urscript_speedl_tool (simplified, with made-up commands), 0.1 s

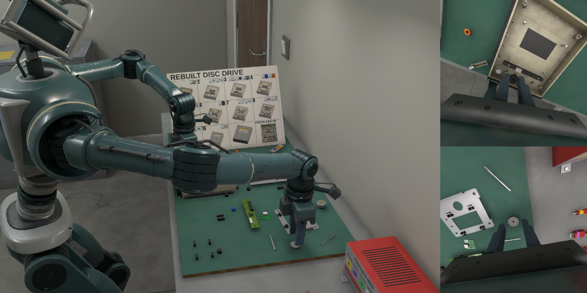R 173 711 847, 0 100 0, 16 0 -99, 35. L -129 684 1179, -1 100 1, 36 1 -93, 18. Base. Camera 762, -2 47 88, 100 3 0

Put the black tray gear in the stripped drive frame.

right: speedl(in_tool([0.000, 0.000, 0.000, 0.00, 0.00, 0.00]), a=5)
right: rq_move(174)
left: speedl(in_tool([0.000, 0.002, 0.006, 0.00, 0.00, 0.00]), a=5)
left: rq_move(228)
set_base([0.000, 0.000, 0.00])
